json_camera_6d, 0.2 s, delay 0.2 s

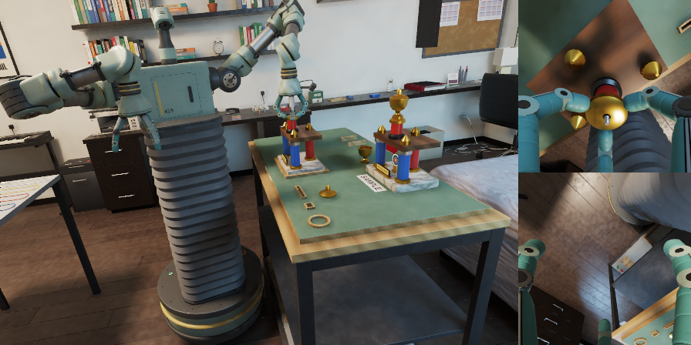R -360 -92 952, 10 92 37, 94 -21 27, 142, tips 0 -82 147, 71 41 147, -71 41 147. L 124 -203 1157, 10 92 37, -2 37 -93, 41, tips 0 31 132, 24 -13 133, -24 -13 133. Base. Camera 463, -10 -92 -37
{"right": {"position": [-0.360, -0.092, 0.952], "rotation": [-0.329, -0.321, 0.888, 0.939, -0.211, 0.272], "gripper": 0.142, "thumb": [0.000, -0.082, 0.147], "index": [0.071, 0.041, 0.147], "middle": [-0.071, 0.041, 0.147]}, "left": {"position": [0.124, -0.203, 1.157], "rotation": [0.994, -0.088, -0.058, -0.022, 0.373, -0.927], "gripper": 0.041, "thumb": [0.000, 0.031, 0.132], "index": [0.024, -0.013, 0.133], "middle": [-0.024, -0.013, 0.133]}, "base": [0.000, 0.000, 0.000]}

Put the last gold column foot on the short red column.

{"right": {"position": [-0.360, -0.092, 0.952], "rotation": [-0.329, -0.322, 0.888, 0.939, -0.211, 0.272], "gripper": 0.142, "thumb": [0.000, -0.082, 0.147], "index": [0.071, 0.041, 0.147], "middle": [-0.071, 0.041, 0.147]}, "left": {"position": [0.124, -0.203, 1.157], "rotation": [0.995, -0.087, -0.058, -0.022, 0.373, -0.928], "gripper": 0.138, "thumb": [0.000, 0.082, 0.147], "index": [0.069, -0.040, 0.148], "middle": [-0.067, -0.039, 0.148]}, "base": [0.000, 0.000, 0.000]}
